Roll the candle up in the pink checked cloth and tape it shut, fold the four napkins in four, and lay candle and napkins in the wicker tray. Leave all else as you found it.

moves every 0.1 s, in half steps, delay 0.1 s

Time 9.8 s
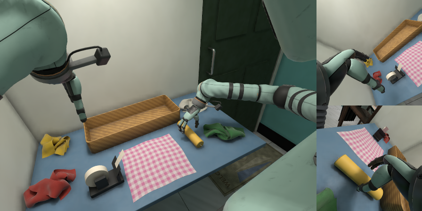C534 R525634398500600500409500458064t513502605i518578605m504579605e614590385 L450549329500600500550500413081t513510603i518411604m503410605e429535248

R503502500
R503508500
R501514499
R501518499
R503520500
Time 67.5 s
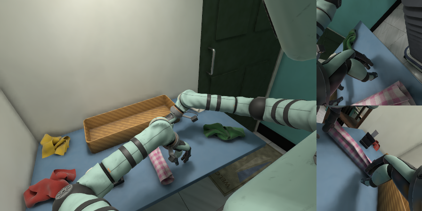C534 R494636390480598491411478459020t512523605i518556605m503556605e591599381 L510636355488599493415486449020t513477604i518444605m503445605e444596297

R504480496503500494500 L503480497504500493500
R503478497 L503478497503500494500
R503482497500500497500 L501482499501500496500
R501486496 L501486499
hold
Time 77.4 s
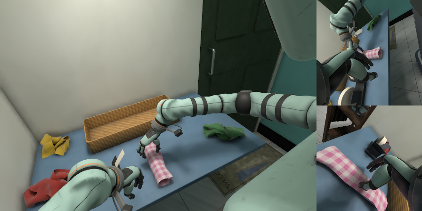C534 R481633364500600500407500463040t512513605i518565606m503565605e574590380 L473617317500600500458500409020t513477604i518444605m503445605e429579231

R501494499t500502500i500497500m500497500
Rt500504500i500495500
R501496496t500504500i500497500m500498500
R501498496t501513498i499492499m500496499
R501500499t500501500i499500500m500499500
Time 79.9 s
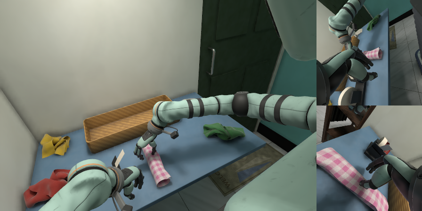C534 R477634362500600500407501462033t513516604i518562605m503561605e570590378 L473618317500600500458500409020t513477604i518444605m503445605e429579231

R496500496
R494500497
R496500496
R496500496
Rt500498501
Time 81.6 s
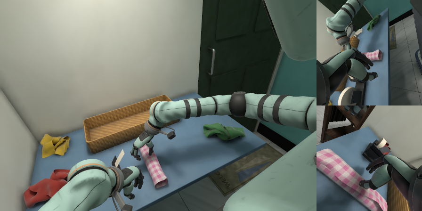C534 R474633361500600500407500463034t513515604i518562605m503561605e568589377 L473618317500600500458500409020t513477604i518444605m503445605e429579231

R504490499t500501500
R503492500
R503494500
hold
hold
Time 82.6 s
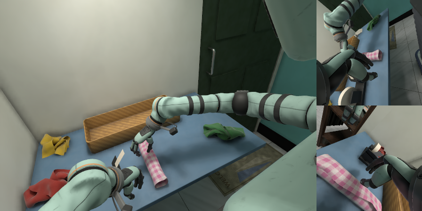C534 R474626360492600497408491462024t513522604i518558605m503559605e570589379 L473618317500600500458500409020t513477604i518444605m503445605e429579231

R499464499490496521500t500498501i500501501m500500501
R496464496491496522500
R494466494491498522500
R493468496490496521500
R492470494490496521500t500499500
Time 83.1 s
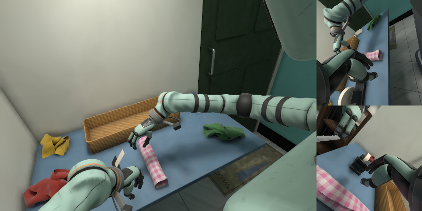C534 R472617360472595487413469460025t513521604i518558606m503559606e575593379 L473618317500600500458500409020t513477604i518444605m503445605e429579231

R487472493490496521500
R485476490490496521500
R485484490490496521500
R485492490490496521500
R480498488490498521500
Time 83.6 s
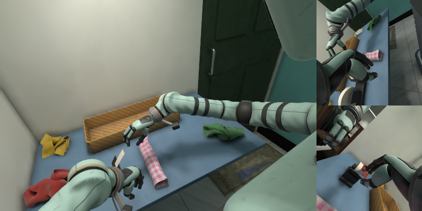C534 R467611357455586477423449461026t513520604i518558606m503559606e575599376 L473618317500600500458500409020t513477604i518444605m503445605e429579231

R480502488490498521500
R485502490493498515500
R489500491494500511500
R496500496
R501498496
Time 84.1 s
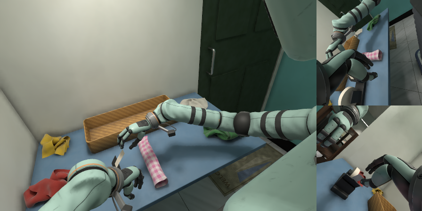C534 R461612355444577470432436464026t513520604i518558606m503559606e572606369 L473618317500600500458500409020t513477604i518444605m503445605e429579231

hold
hold
R501500499
R497502497
R496504496
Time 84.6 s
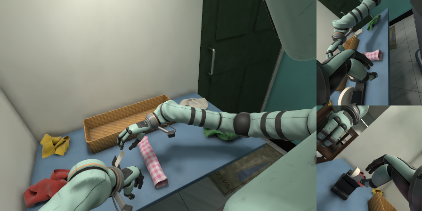C534 R461612354443577470432436464026t513520604i518558606m503559606e571607368 L473618317500600500458500409020t513477604i518444605m503445605e429579231

R494506494
R494508494
R494510494
R494510494
R494508494
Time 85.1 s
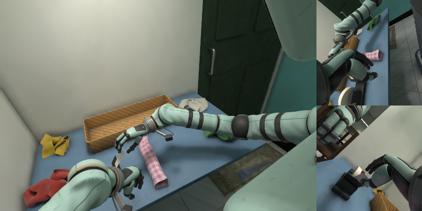C534 R459615353443577470432436464026t513520604i518558606m503559606e569608366 L473618317500600500458500409020t513477604i518444605m503445605e429579231

R496506496
R497502497
R500498497
hold
hold
Rt500503500i500496500m500497500
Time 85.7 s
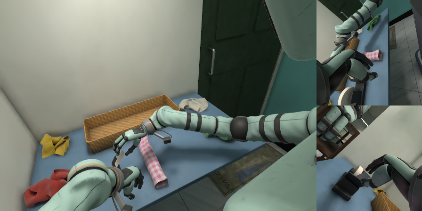C534 R457617352443577470432436464026t513520604i518558606m503559606e568608365 L473618317500600500458500409020t513477604i518444605m503445605e429579231

Rt500505500i500494500m500494500
Ri500494500
Rt500504500i500493500m500494500
Rt500504500i500493500m500494500
Rt500504500i500493500m500494500
Rt500504500i500493499m500494499
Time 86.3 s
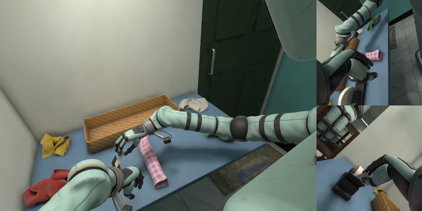C534 R457617352443577470432436464012t513526604i518550606m503551606e568608365 L473618317500600500458500409020t513477604i518444605m503445605e429579231

Rt500504500i500494499m500494499
Rt500504500m500494500
Rt500504500m500496500
Rt500505500i500496499m500495500
Rt500505500m500495500
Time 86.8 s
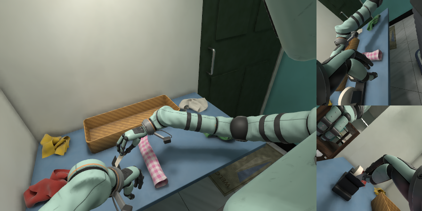C534 R457617352443577470432436464000t513531605i518542605m503542605e568608365 L473618317500600500458500409020t513477604i518444605m503445605e429579231

Rt499506500
Rt500508499
Rt500507498i500498499m500497498
Rt501513495i499493497m501495497
R500496497503500497500t501519492i498489495m501493496
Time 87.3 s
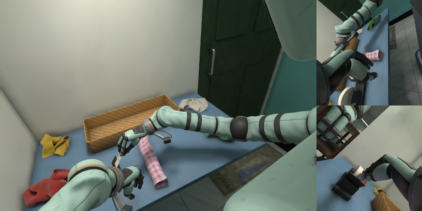C534 R457617352443577470432436464000t513533606i518542606m503540606e568608365 L473618317500600500458500409020t513477604i518444605m503445605e429579231

R497494497504500493500t501521492i498487495
R493490496506500489500m501493496
R492488494509500486500
R490490493509500483500
R489488491510500482500
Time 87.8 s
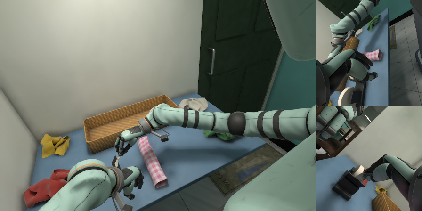C534 R456616351450582474427443461000t513533606i517541605m503539606e565603367 L473618317500600500458500409020t513477604i518444605m503445605e429579231

R487488490510500482500
R486490491510500482500
R489490491509500483500
R492488491509500486500
R492486491506500489500
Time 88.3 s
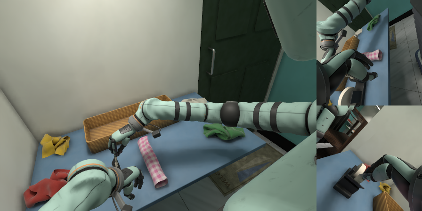C534 R452615350465592481419461457000t513533606i517541605m503538606e557592369 L473618317500600500458500409020t513477604i518444605m503445605e429579231

R492484494506500492500
R496480496504500493500
R499480496
R503480497
R504480499
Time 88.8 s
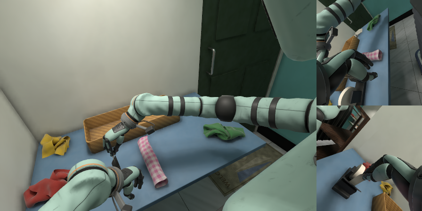C534 R450612348473595485416469456000t513533606i517542605m503538606e552586368 L473618317500600500458500409020t513477604i518444605m503445605e429579231

R504480499500500503500
R506482500499500504500
R507486502499500504500
R506490500499500504500
hold
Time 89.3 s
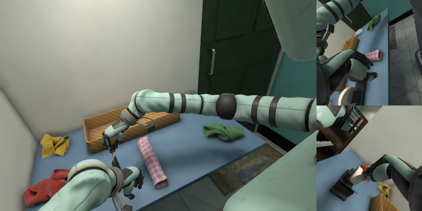C534 R450607348471594485417467456000t513533606i517542605m503538606e553585369 L473618317500600500458500409020t513477604i518444605m503445605e429579231

hold
R508494503497500506500 L501496504t500498500i500503500m500502500
R517492506494502511500 L498494510503500500500t500495500i500505500m500504500
R527494510491502514500 L498492516i500505500m500504500
R531494515490502518500 L498492518501500499500t500496500i500505500m500505500
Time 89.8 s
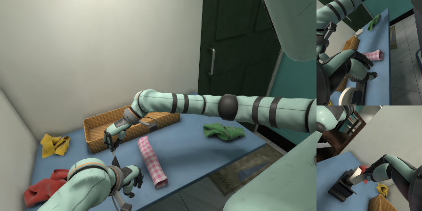C534 R451607349466592482418462457000t513533606i517542605m503538606e556588370 L472617318500600500457501410016t513475604i518446605m503446605e429579232

R534496515490502521500 L498492521503500497500t500496500i500505500m500505500
R535498516491500520500 L497494523504500499500t500496500i500505500m500505500
R535502516491500517500 L498496521504500499500t500496500i500506500m500505500
R534504515491502514500 L500498523504500499500t500496500i500506500m500505500
R535508516493502513500 L501498521504500499500t500496500m500505500
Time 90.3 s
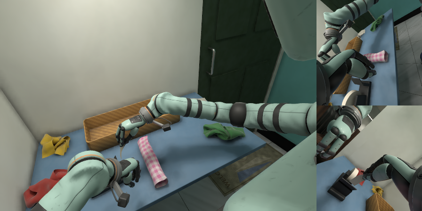C534 R460606353450583475426444462000t513534606i517542605m503538605e568599372 L471616324502600503457504410003t513469604i518454606m503453605e428582237

R537512515493502513500 L501500521504498499500t500495500
R537516515494502511500 L500500520504498499500t500498499i500504499m500501500
R535516516496502510500 L503500520504500499500t500492497i499507498m501502499
R532516516496502510500 L501500521504500499500i499506498m500502499
R532518513496502510500 L500500523506500500500t500495499i499503499
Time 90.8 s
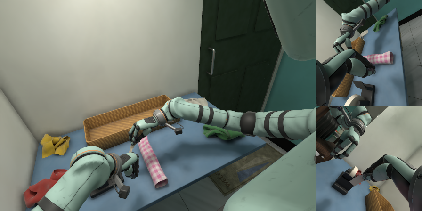C534 R469610358441575472432434468000t513533606i517542605m503538605e579609371 L471617330504600507458508410000t513466604i518458606m503458605e428586241

R532518513496502510500 L500502523507500499500t501496499i500503499
R531518512497502508500 L501504524506500497500
R528520512496502507500 L501506524504500499500
R528522512496502507500 L501506527504500499500
R527520510497502506500 L501506527506500497500e510530521
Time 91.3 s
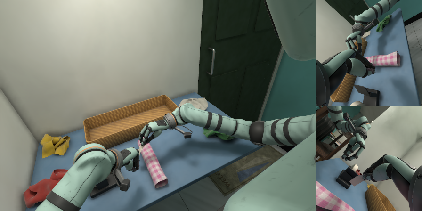C534 R476616362434569471437428472000t513534606i517542605m503538605e588617366 L470619337506599511458513410000t512465604i518458606m503459605e429592246

R525520509499502504500 L501508524506500497500
R521516507499502504500 L500506520
R515512504 L500502514503500500500t501497499
Li500503499
R503500500 L503498500
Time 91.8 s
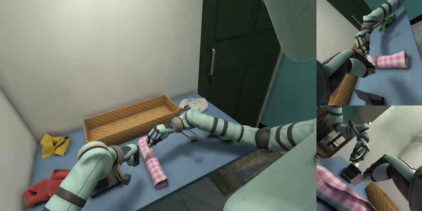C534 R482622365431566471439425474000t513534606i517542605m503538605e593622362 L470621344508599515458517411000t512465604i518458606m503459605e431597250

hold
hold
hold
Li499502499
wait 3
Re501494507 Lt500496498
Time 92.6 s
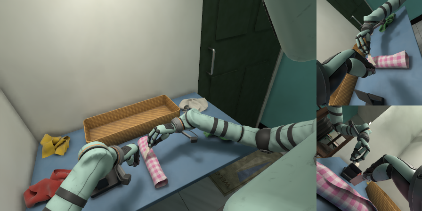C534 R482622365431566470439425474000t513534606i517542605m503538605e593622362 L470621344508599515458517411000t512466605i518459605m503459605e431597250

Re509478527
R503496497e516460546
Re518450553
R503496500e512446550 Lt501496499
Re506448541
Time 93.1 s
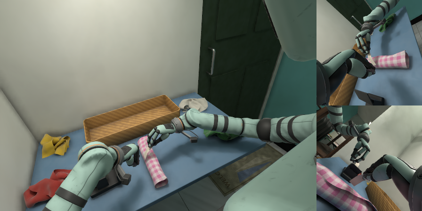C534 R482622364431566471439425474000t513534606i517542605m503538605e596615370 L470621344508599515458517411000t512466604i518460605m503459605e431597250

Re502454534
Re498470521
Li501500500
hold
hold
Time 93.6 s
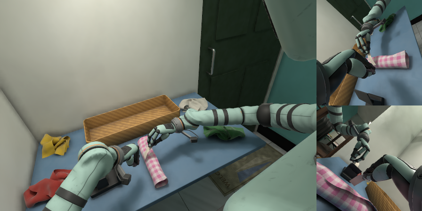C534 R482622365431566471439425475000t513534606i517542605m503538605e598605378 L470621344508599515458517411000t512467604i518460605m503459605e431597250

hold
R503500500
R504502501
R504504501
R504508501e499518487
R506508503e499522484
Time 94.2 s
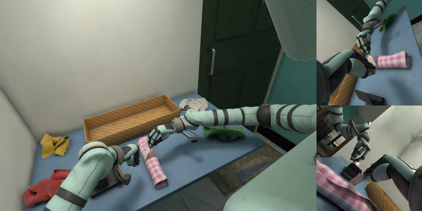C534 R482623365431566471439425474000t513534606i517542605m503538605e598605378 L470621344508599515458517411000t512466604i519460605m503459605e431597250

R507508502e500518489
R507508502e500516489
R507506502e500514489
R507506502e500514489
R510508502e503514489 Li500499500
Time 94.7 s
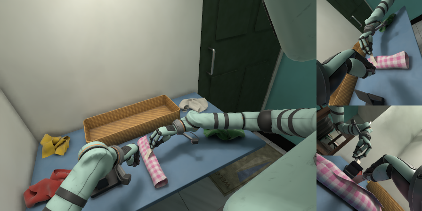C534 R484626366431566470439425474000t513534606i517542605m503538605e598610374 L470621344508599515458517411000t512466604i519460605m503459605e431597250

R510508502e503514489
R508506503e502514490 Lt500497499
R508506503e503510492
R510506502
R510506502
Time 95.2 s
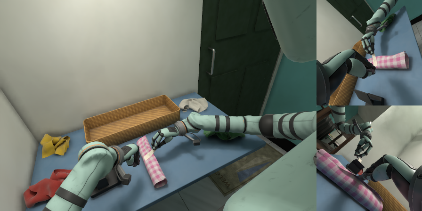C534 R485629367431566470439425474000t513533606i517542605m503538605e600614372 L470621344508599515458517411000t512466604i518460605m503459605e431597250

R510508502
R510506502
R508504503
R508504503
R507502502
